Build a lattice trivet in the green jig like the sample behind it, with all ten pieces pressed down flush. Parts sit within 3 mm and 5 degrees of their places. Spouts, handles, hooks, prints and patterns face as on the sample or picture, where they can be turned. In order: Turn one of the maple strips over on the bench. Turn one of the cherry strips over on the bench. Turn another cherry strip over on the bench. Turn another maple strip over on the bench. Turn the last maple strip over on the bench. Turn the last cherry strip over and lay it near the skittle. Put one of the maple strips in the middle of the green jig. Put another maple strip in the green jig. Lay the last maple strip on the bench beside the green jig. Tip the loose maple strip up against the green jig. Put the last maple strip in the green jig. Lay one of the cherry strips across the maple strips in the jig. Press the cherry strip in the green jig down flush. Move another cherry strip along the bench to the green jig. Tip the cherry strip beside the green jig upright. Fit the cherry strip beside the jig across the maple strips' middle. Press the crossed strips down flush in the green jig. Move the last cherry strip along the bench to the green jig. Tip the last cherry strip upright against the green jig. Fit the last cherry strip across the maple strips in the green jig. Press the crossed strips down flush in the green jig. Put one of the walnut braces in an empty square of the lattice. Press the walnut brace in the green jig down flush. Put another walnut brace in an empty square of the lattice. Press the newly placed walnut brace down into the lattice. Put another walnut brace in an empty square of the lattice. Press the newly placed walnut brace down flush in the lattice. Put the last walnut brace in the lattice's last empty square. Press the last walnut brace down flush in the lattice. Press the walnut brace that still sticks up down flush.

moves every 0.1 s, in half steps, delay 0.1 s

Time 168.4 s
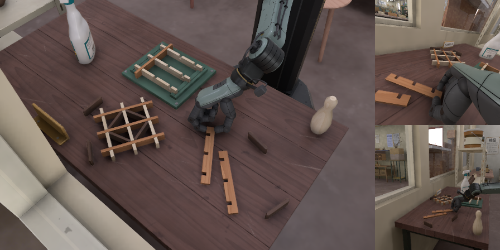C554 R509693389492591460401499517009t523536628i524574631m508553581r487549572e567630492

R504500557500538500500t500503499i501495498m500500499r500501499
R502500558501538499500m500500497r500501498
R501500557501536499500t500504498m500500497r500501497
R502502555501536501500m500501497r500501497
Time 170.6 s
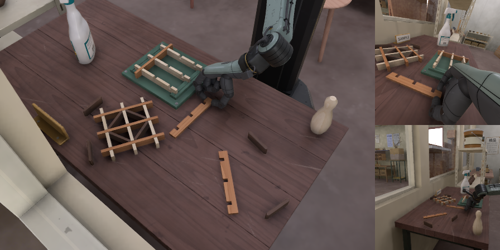C554 R509694416473591469423499564010t523535629i524575631m508554576r487552568e570632499

Rt500497500i500503500
Rt500493501i499507500m500499503r500499502
R500500500t499494500m500499507r500498506
Rt499498500i499505500r500499506
Rm500500507r500499507
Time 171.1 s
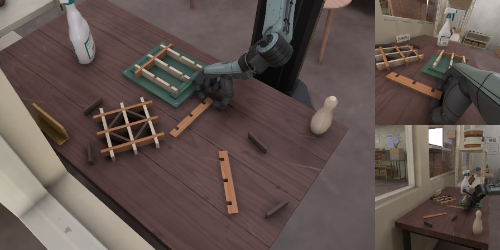C554 R509695416473591469423499564019t523529629i523581631m508553579r487550570e570632499

Rm500500507r500499506
Rt500501500r500499505
Rr500499503
hold
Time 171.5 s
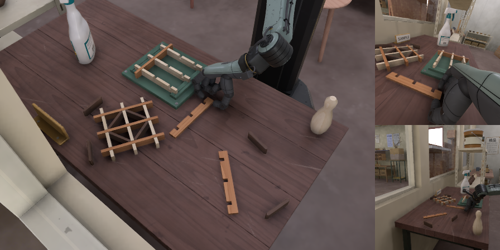C554 R509695416473591469423499564019t522529629i523583631m508553588r487549578e570632500

Rm500500501
R500490500
R500476500
R500464500503496500500
